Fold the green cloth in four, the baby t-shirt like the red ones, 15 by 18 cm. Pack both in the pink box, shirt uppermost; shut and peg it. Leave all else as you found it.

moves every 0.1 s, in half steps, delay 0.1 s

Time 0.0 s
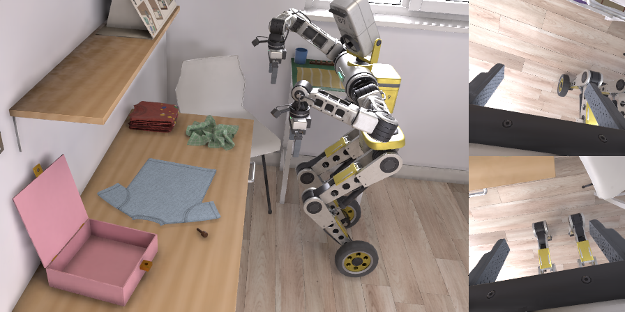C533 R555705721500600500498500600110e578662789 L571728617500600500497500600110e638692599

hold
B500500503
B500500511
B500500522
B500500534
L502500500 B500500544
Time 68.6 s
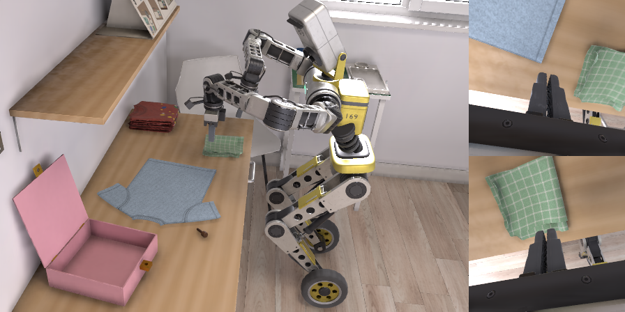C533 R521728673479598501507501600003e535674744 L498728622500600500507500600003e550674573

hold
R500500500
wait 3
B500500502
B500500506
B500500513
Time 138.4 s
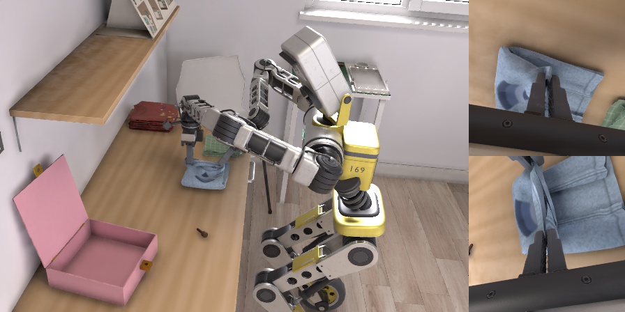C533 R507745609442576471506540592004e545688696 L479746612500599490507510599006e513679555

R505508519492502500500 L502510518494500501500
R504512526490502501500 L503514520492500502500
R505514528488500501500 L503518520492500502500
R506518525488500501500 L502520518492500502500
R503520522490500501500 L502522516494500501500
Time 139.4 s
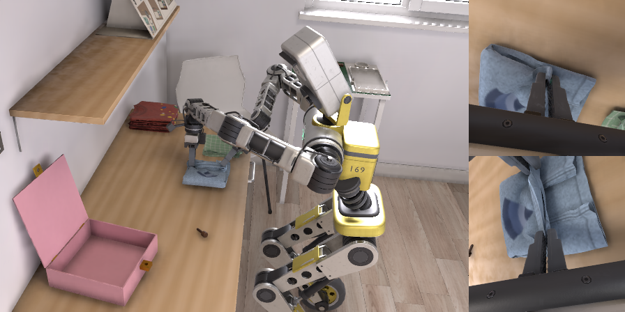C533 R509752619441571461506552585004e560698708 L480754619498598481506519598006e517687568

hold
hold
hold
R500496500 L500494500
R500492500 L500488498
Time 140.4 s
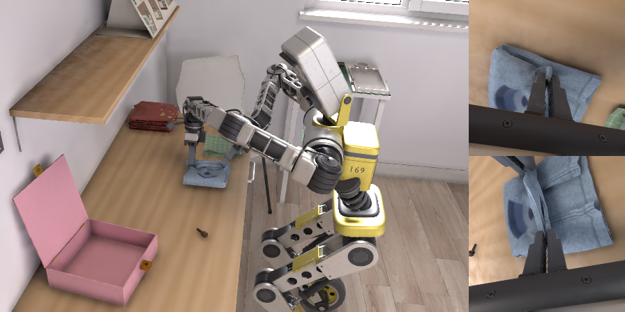C533 R509750618440570461506552585004e560697708 L481751616499598478507522597006e517685567

R501510496 L500512492490500501500
R500512500 L500514500492500500500
R500510500 L498512500494500500500e505522511
L500508500496500501500e499516504
hold
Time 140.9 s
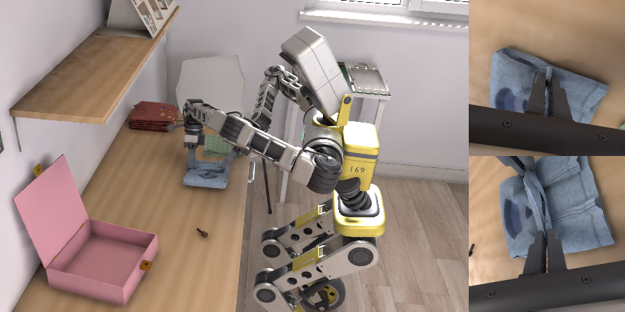C533 R509753617440570461506552585004e558699707 L480754615498596471507529595006e518688570

hold
hold
R500498500502500500514 L500498500502500500512
R500496500
R500494500501500498500 L500496502502500500500
R500496502 L500496502502500500500
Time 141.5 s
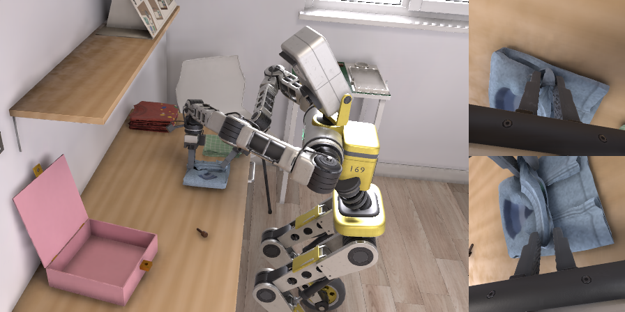C533 R509752617441571462506551586018e557698707 L480754615498596471506529596018e517688569

R500496502502500500500
hold
hold
hold
R499502504502500501500 L502500508506502500500
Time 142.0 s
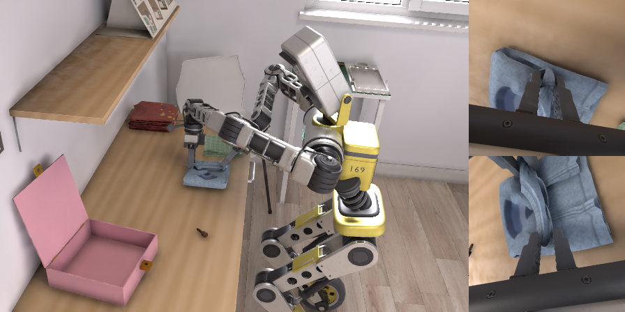C533 R509752617441572462506550586018e557697707 L480753615498596472506528596018e517688569

R501502512506500500500 L502500516512502499500
R502502524510500499500 L502500524516500500500
R502502532514500499500e515484509 L502502532522500498500
R503500543520500499500e517480508 L503500545526500497500
R504500548524500498500e516476506 L504498548526500497500
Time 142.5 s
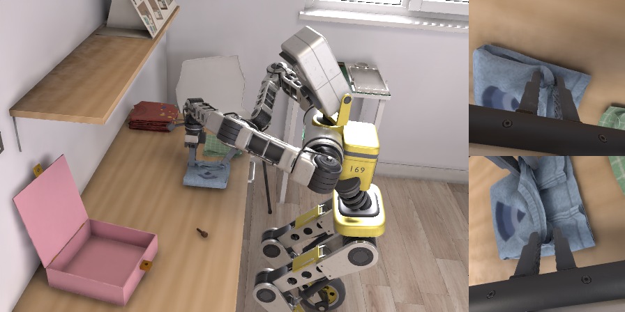C533 R509752623441575469506542590018e559696708 L481753621499599486507514599018e516687566

R503494545524500498500 L504494540524500498500
R503486536522500497500 L503488522522500498500
R505472530517500494500 L502474510518500499500
R504458526513498493500 L503458505514500499500
R504456524512498491500 L505452503508500500500
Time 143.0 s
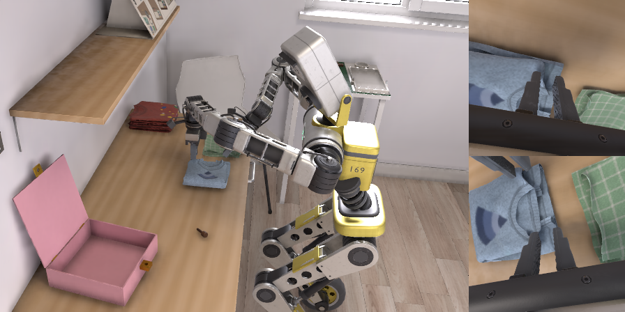C533 R511748633444581483507524597018e563689709 L482749629500600506508494600018e514687562

R503462526512500491500 L506456499504500499500
R502466531510500489500 L507460494e503470489
R502468532509498487500 L509462487498500500500e503468489
R501470535509498487500 L514464482494500501500
R501472535509500487500 L517466479
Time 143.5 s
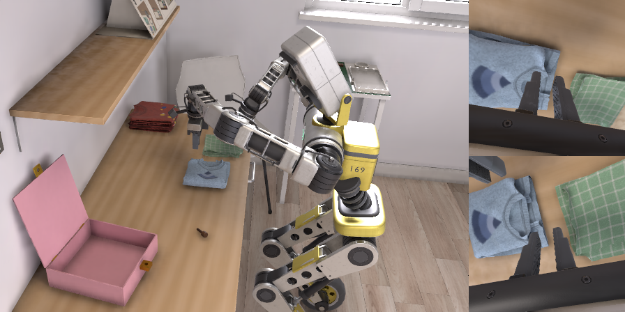C533 R511738641453588491507514599018e569683710 L484738627500600508508492599018e514679558

R499474537507500488500 L518464475496500499500
R500474539507498488500 L521466470494500500500
R501476543509498487500 L522466465
R499478546509500487500 L526468463496500499500
R497484544510500489500 L526470463496500499500
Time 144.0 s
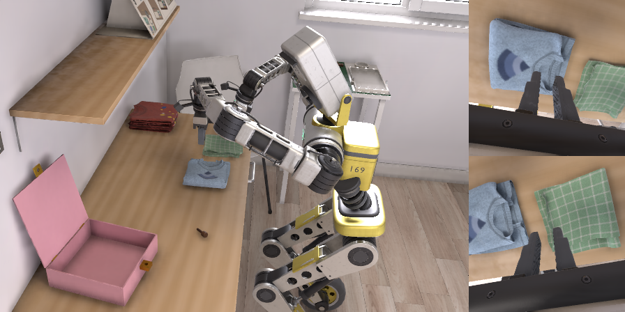C533 R511731652463593497507506600018e573682712 L490728619500600504507496600018e514672550

R496486542508500490500e511492501 L526474465496500499500
R498490532506500492500 L520480472496500499500
R499494521503500495500 L514486480
R499498513501500498500 L508494490498500500500
hold
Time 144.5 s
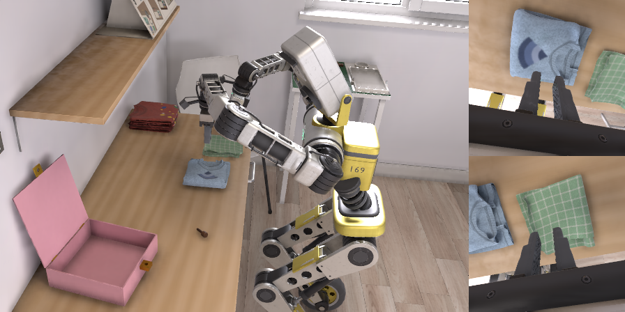C533 R511728661470595501507501600018e576681712 L495723612500600501507499600018e515667542

hold
hold
B500500497
B500500488
B500500476
L500500502 B500500463
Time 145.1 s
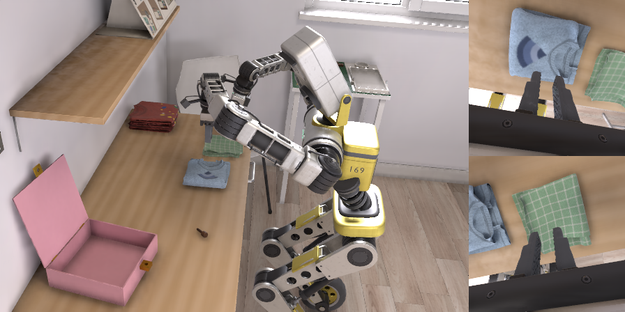C533 R512728663470595503509500600018e578681713 L496723614500600501510499600018e514666543

B500500451
R502500501 L500500502 B500500441
L500500502 B500500434
R500500502 L500500502 B500500428
B500500425
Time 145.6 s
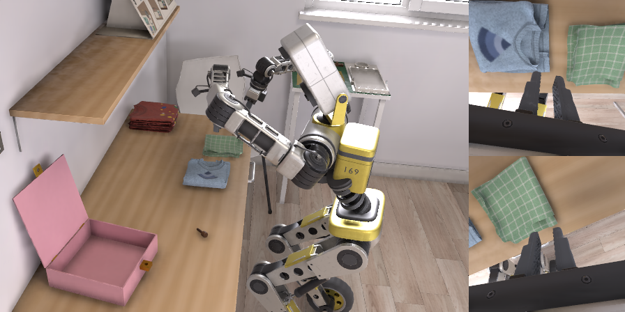C533 R531728679471595509530500595018e602681715 L504723636500600500530500595018e508666561

B500500423
B500500425
B500500429
B500500435
B500500442
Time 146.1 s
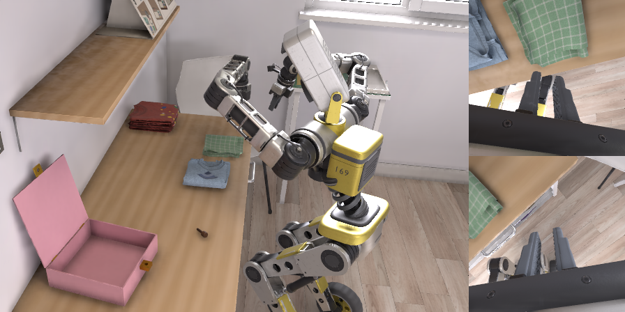C533 R559728695475595516555500584018e638681710 L521723660500600500555500583018e504666588

B500500452
B500500463
R498500499 L498500499 B500500476
B500500489
R498500499 L498500499
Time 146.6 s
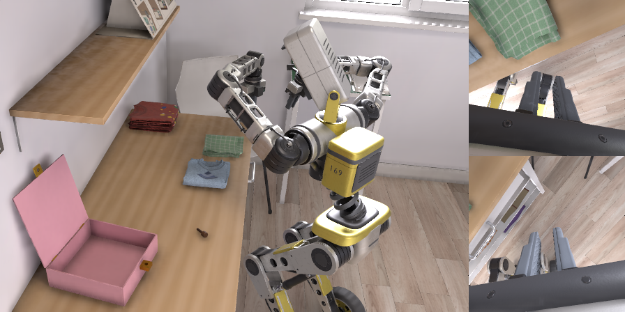C533 R575728700477595520566500575018e658681702 L532723671500600500566500575018e506666603

hold
hold
hold
L495504503500496500528
L487510505500490500500
L480518509500484500500
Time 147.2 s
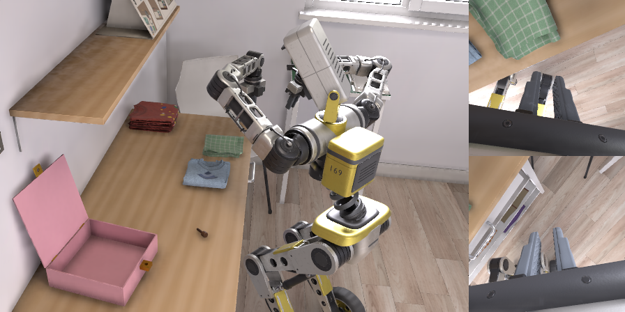C533 R575728700478595520566500575018e658681702 L532723671500600501566500575023e506667604

L472524511500480500500
L469530514500478500500
L467532515500476500500
L466534513498474500500
L464536511500474500500
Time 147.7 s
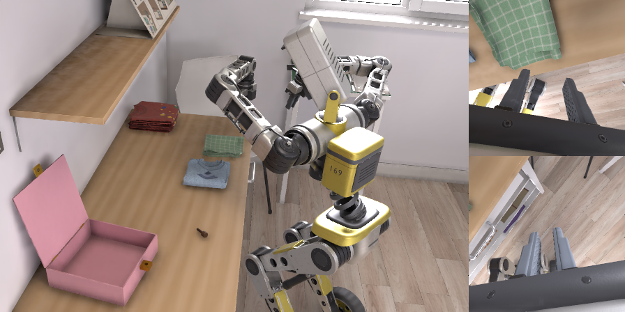C533 R575728700478595520566500575018e658681702 L524730674500600500551500586046e504671605

L466536513500476500500
L464538511500476500500
L466542511500476500500
L465544509500474500500e500516506
L467544508500476500500e500518506
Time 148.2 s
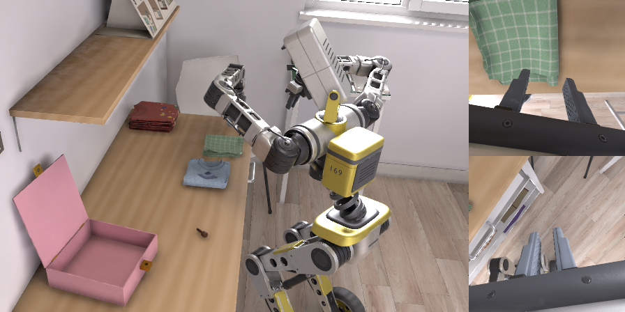C533 R575728700478595520566500575018e658681702 L515740678500600500529500596046e503677607

L469538508500478502500
L476532504500484500500
L486522503500490500500
L492510502
hold
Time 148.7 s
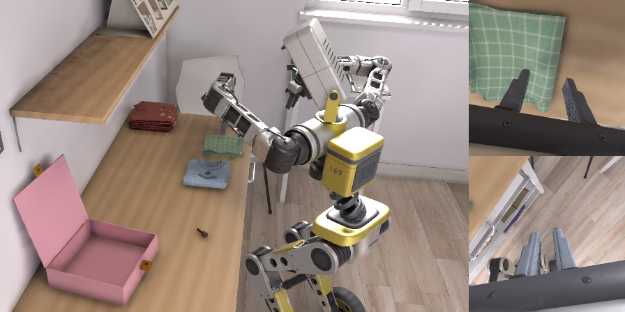C533 R575728700478595520566500575018e658681702 L508749679500600499512500599046e503682608

L500500500
hold
hold
L500506500500498500500
L500512500500496500500
L500522500498494500500
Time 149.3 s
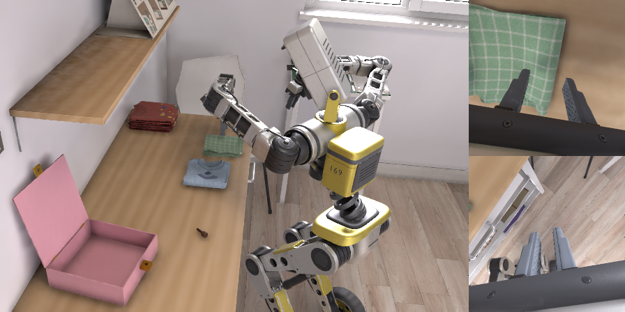C533 R575728700478595520566500575018e658681702 L508751679500600500511500599046e503683609

L500528500496492501500
L500530500494490501500
L500528498496492501500
L500522498498494500500
L500516500498496500500
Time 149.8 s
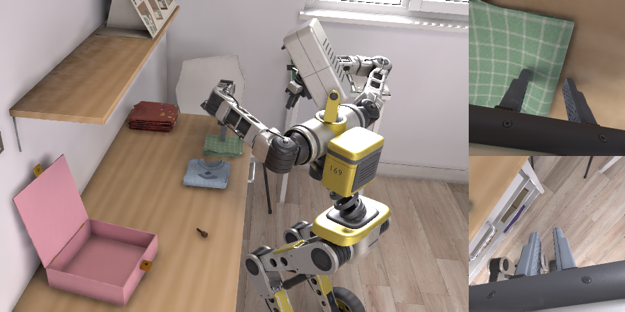C533 R575728700478595520566500575018e658681702 L508758679500600496504504600046e504687611

hold
hold
hold
L500502500
L498504500
L500506498
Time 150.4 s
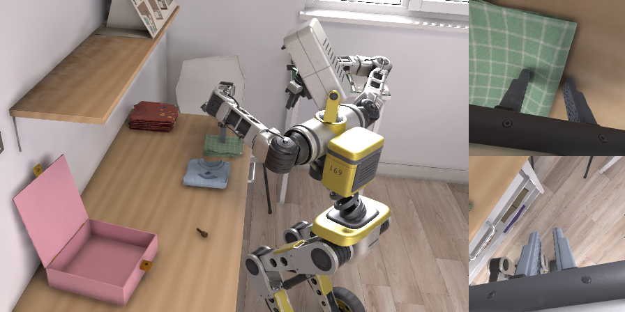C533 R575728700478595520566500575018e658681702 L508759679499600495502505600046e504688611

L500506500
L500506500
hold
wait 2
L500506500500500500497
hold
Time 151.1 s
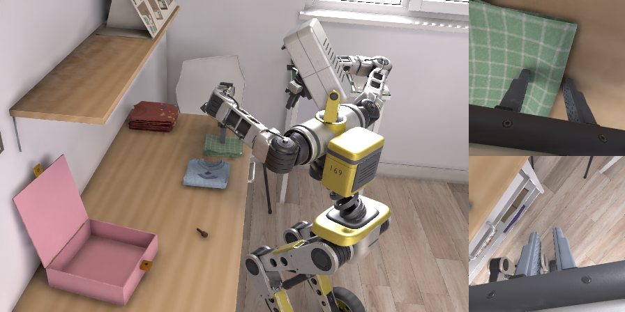C533 R575728700478595520566500575018e658681702 L508760679499600496502504600046e504689611

L500506500500500500497
hold
L500506500500500500497
hold
L500506500500500500497
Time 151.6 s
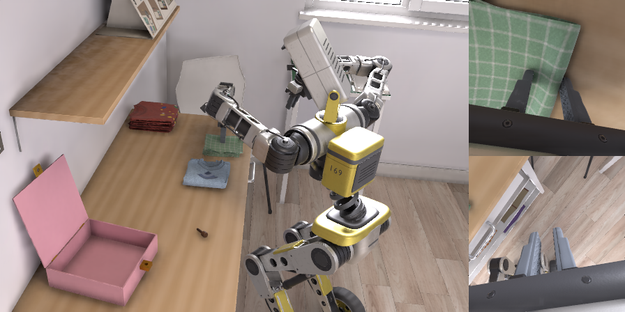C533 R575728700478595520566500575018e658681702 L507760679499600496502504600037e504689611

hold
L500506500500500500497
hold
L500506502500500500497
hold
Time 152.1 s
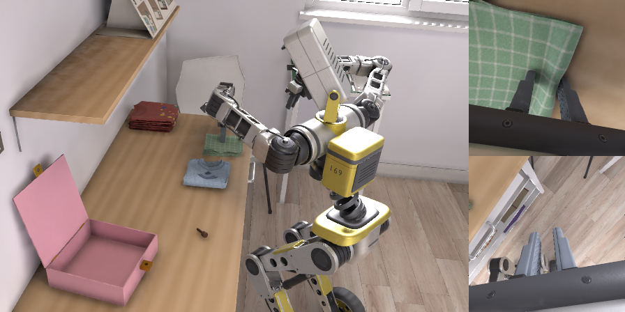C533 R575728700478595520566500575018e658681702 L507760679499600495502505600031e504689611

L502506500500500500497
hold
L500508500502500500497
hold
L500506500500500500497
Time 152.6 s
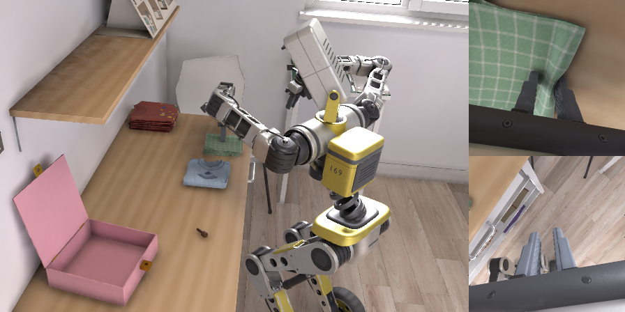C533 R575728700477595520566500575018e658681702 L507760679499600496502504600024e504689611

hold
L502506500500500500497
hold
L500506500500500498497
hold
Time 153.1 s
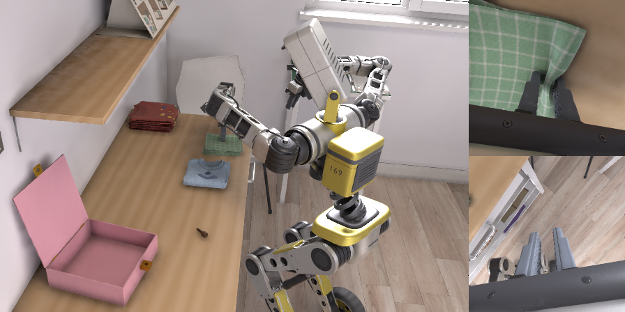C533 R575728700478595520566500575018e658681702 L507760679499600496502504600019e504688611

L502508500500500500497
hold
L500508500500500500497
hold
L502508501500500500497
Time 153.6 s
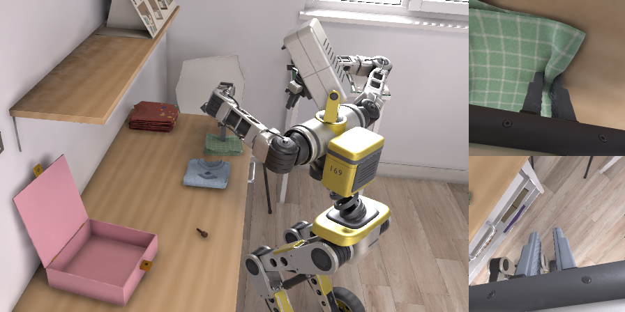C533 R575728700477595520566500575018e658681702 L507760679499600495502505600012e504689611

hold
L500508500500500500497
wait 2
L502506500
hold
L500508498
hold
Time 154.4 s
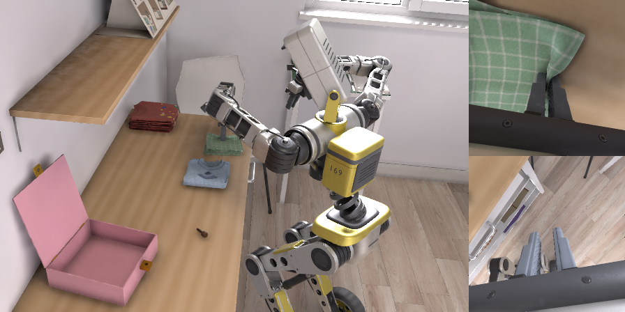C533 R575728700478595520566500575018e658681702 L507760679499600496502504600006e504689612

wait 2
R500492500e500492500 L501500498e498496500
R500478500e500478500 L501486498e498482500
R500464500e500464500 L500468500500500498497e500466500
R500452500e500454500 L500452500e500454500
R500444500e500450498 L500444500e500448498
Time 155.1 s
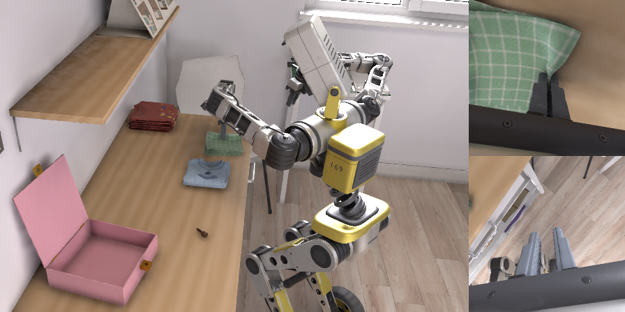C533 R575723700478595520566500575018e658676702 L507756679500600495502505600002e504685611

R500450500e500454500 L500450500e500452498
R500454500e500456500 L500452500e500454500
R500456500e500456500 L500454502500500500508e500456500
R500456500e500456500 L500456500e500456500
R500460500e500458500 L500460500e500458500
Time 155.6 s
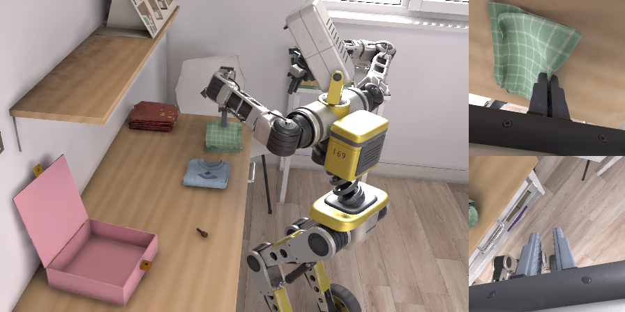C533 R575709700477595520566500575018e658664702 L507742679500600495502505600003e504672611

R500460500e500458500 L500462500e500458500
R500466500e500460500 L500468500e500462500
R500480500e500472500 L500480500e500474500
hold
hold
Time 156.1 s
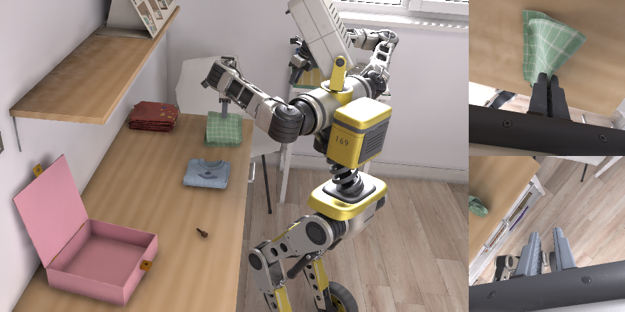C533 R575700700478595520566500575018e658653702 L507733679500600495502505600003e504662611

hold
hold
hold
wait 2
L497500497 B500500498
R502500501 L497500495 B500500495
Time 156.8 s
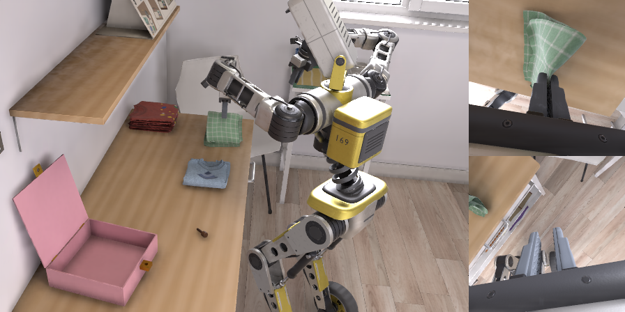C533 R575700700478595520566500575018e658653702 L507733679500600495502505600003e504662611

R507500502500502500500 L495500495500498500500 B500500492
R511500501 L494498493 B500500490
R511500501500502500500 L489500490500496500500 B500500487
R509498502500504500500 L486500487500496500500 B500500484
R509500502 L486500485500496500500 B500500482
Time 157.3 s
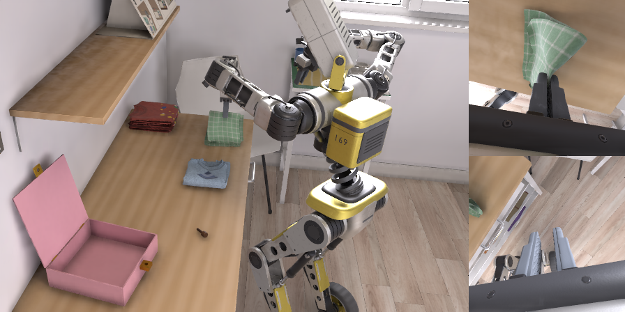C533 R581700701479595521570500571018e663654699 L509733680500600495503505600003e503661613

R509500502500502500500 L481498482500494500500 B500500481
R509500502 L478500477500492500500 B500500479
R506500500 L475500475500492500500 B500500478
R506500500500502500500 L473500474500492500500 B500500477
L470498472500492500500 B500500477
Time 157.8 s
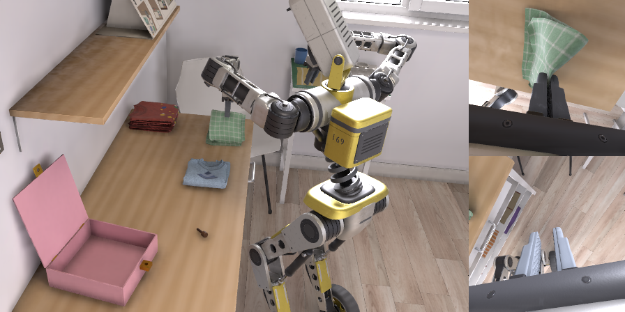C533 R592700703481595523577500564018e673655694 L511733682500600496505504600003e500660615

L472500470500492500500 B500500477
L472500470498492500500e479486474 B500500478
L470500472498490500500 B500500479
L471498474500490500500 B500500480
R498500499 L472500472500492500500 B500500481
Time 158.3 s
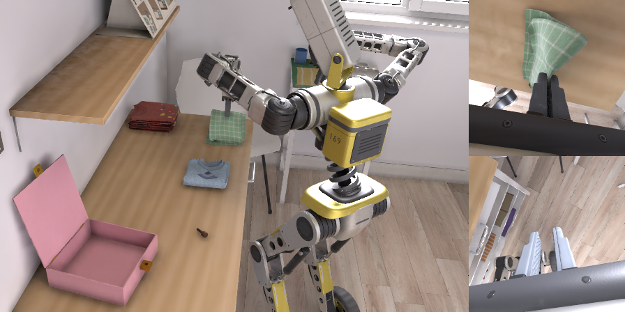C533 R602700703483595524582500557018e683655687 L510733682499600495505505600003e496657617

R494500500500498500500 L475500473500492500500 B500500483
R494500500 L478500477500492500500 B500500485
R492500500500498500500 L478500479500494500500 B500500488
R492500500500498500500 L481500482500494500500 B500500491
R490500501500498500500 L483500484 B500500494
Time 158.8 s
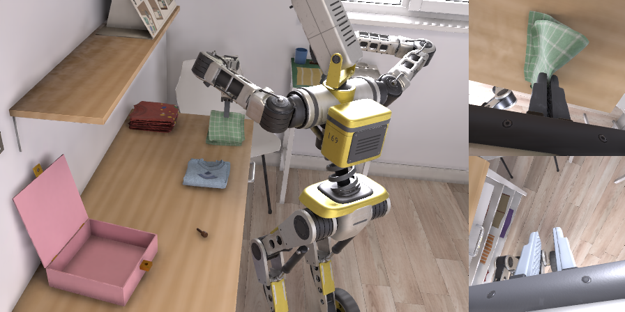C533 R607700703484595525584501554018e687655682 L509733681499600496504504600003e492656617

R490500501500498500500 L486500487500496500500 B500500496
R490500501500498500500 L489500490
R490500501500498500500 L492500494
R492500502500498500500 L494500493500498500500
hold
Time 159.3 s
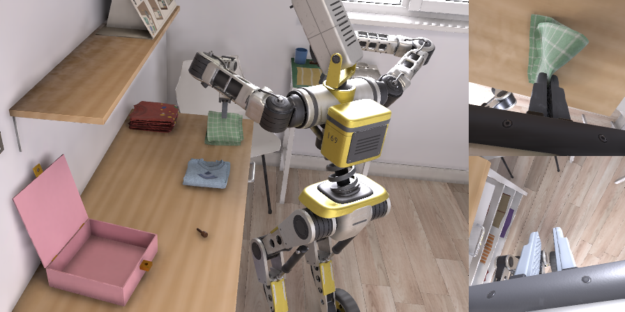C533 R606700703483595525584500554018e687654683 L507733679500600496502504600003e490656615

hold
hold
L501504504
L501510510
L500516516
L499520521
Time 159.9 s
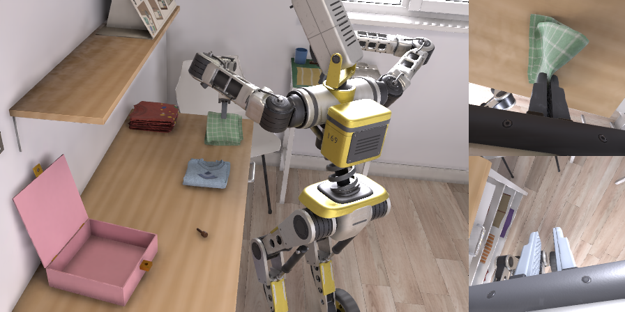C533 R605700703483595525584500555018e686654683 L507734679500600496501504600003e490657616

L500524525
L502526524
L502528524
L502528522
L501530520
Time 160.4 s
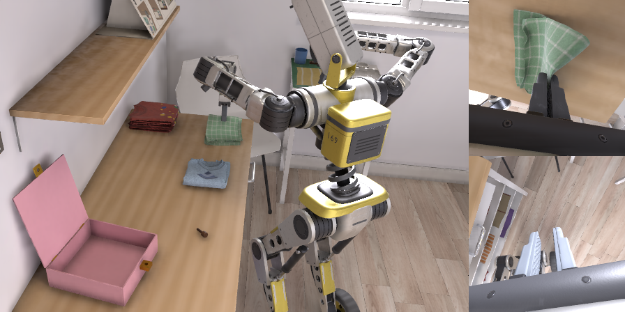C533 R605700703483595525584500555018e686654683 L507740686500600496501504600003e494662621

L501530520
L501530520
L501530518
L500532516
L502532516
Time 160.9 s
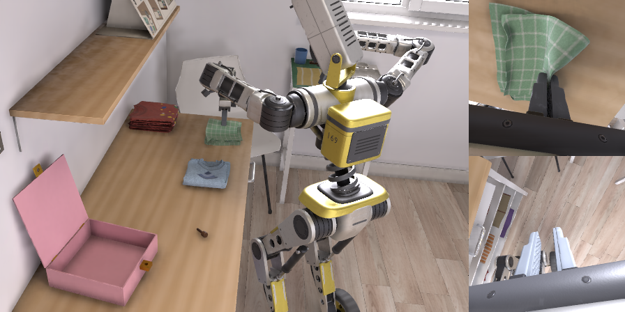C533 R605700703483595525584500555018e686654683 L507749691500600496501504600003e498669626

L501532514
L501528510
L500522506
L501514504
L500508502
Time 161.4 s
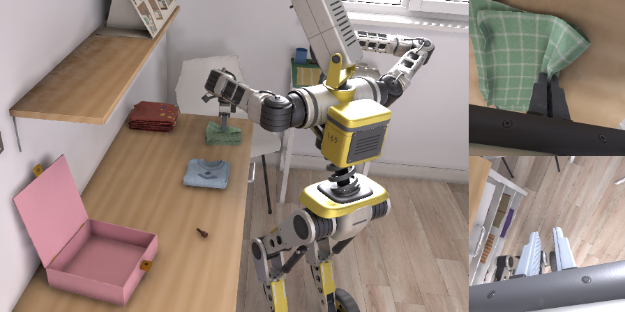C533 R605700703483595525584500555018e686654683 L508756694500600496501504600003e502676629

hold
hold
hold
L500502500500500500513
hold
hold
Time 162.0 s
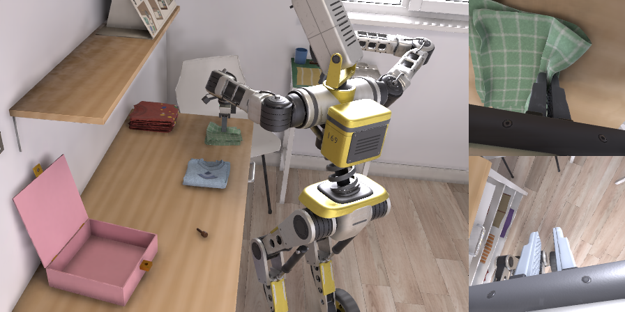C533 R605700703483595525584500555018e686654683 L508757694500600496501504600016e503676630

hold
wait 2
L500498506500500500534
L500494515
L501488518
L502480518
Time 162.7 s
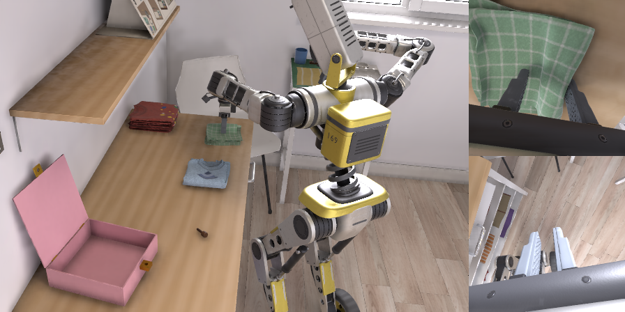C533 R605700703483595525584500555018e686654683 L508757696500600496501504600050e504677631

L503468514e510482508
L504460509502500500500e501472504
L507460502
L510464498
L513468495
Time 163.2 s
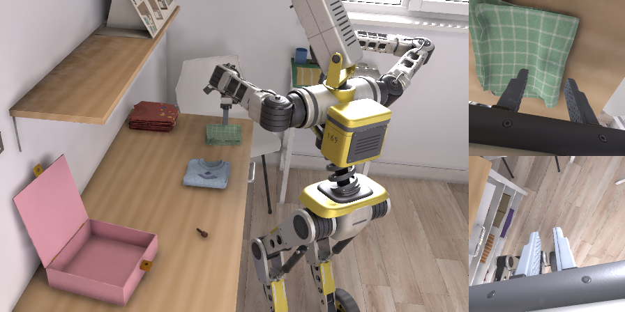C533 R605700703483595525584500555018e686653683 L509748699500600497501503600050e506672632

L513468493
L510476491
L507484494
L505494497
hold
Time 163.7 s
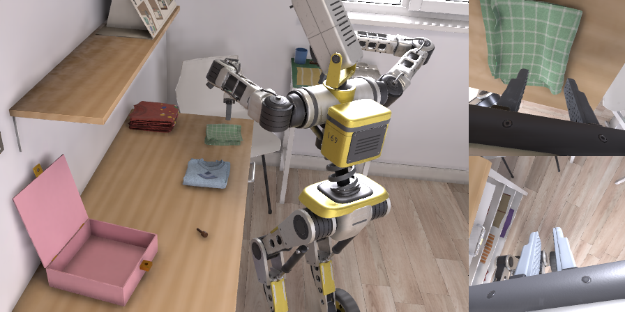C533 R605700703483595525584500555018e686654683 L512741697500600497501503600050e503667630

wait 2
L496506501500500500516
L493512504500498500500
L489522505500494500500
L485528506500492500500
L484534504500490500500
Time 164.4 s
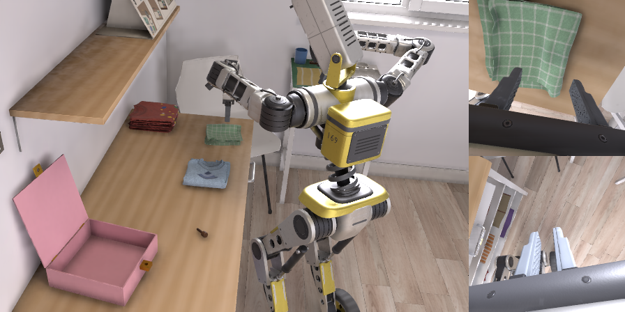C533 R605700703483595525584500555018e686653683 L510744698500600497499503600066e504669630

L487534505500490502500
L493536504500492502500
L496536501
L498536500500498500500
L498532500
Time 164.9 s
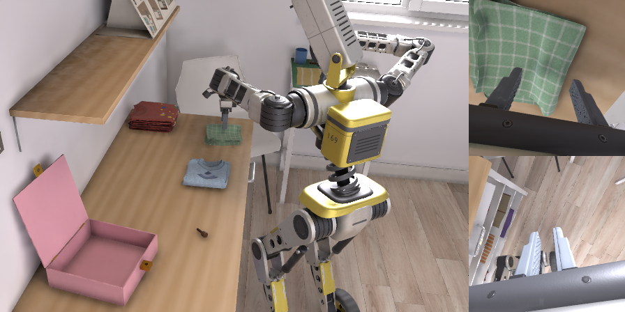C533 R605700703483595525584500555018e686654683 L508753699500600496492503600066e506676632

L500524500
L500516500e504506501
L500508500e505498505
hold
hold
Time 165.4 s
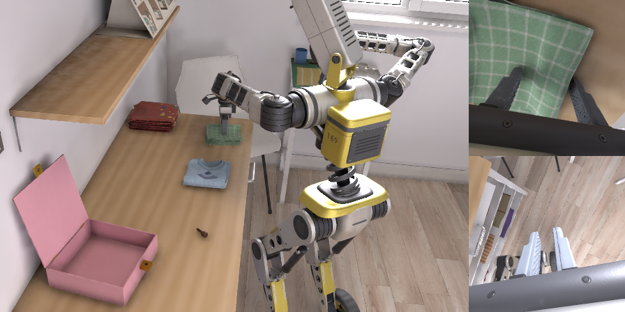C533 R605700703483595525584500555018e686654683 L508759698500600496492504600066e508679633

hold
hold
L500504500
L500506500
L500508500
L500506500
